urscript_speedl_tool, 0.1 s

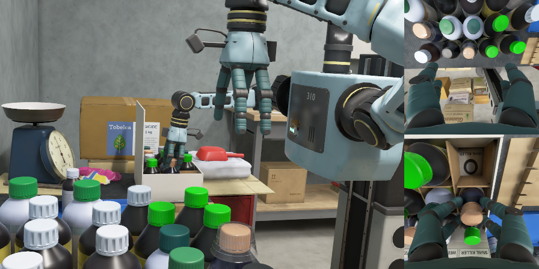R -85 361 1400, -13 99 -3, 23 0 -97, 29, tips 19 -23 130, 19 22 131, -19 22 130, -19 -23 130. L 65 89 652, 0 100 0, -21 0 98, 112, tips 19 66 131, 19 -66 131, -19 -66 131, -19 66 131. Base. Camera 1226, 1 18 98, 100 -6 0

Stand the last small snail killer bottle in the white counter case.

speedl(in_tool([0.000, 0.000, 0.000, 0.00, 0.00, 0.00]), a=5) # right
rq_move(181) # right
set_thumb([0.000, 0.000, 0.000]) # right
set_index([0.000, 0.000, 0.000]) # right
set_middle([0.000, -0.013, 0.002]) # right
set_ring([0.000, 0.012, 0.002]) # right
speedl(in_tool([0.000, 0.000, 0.000, 0.00, 0.00, 0.00]), a=5) # left
rq_move(0) # left
set_thumb([0.000, 0.000, 0.000]) # left
set_index([0.000, 0.000, 0.000]) # left
set_middle([0.000, 0.000, 0.000]) # left
set_ring([0.000, 0.000, 0.000]) # left
set_base([0.000, 0.000, 0.00])
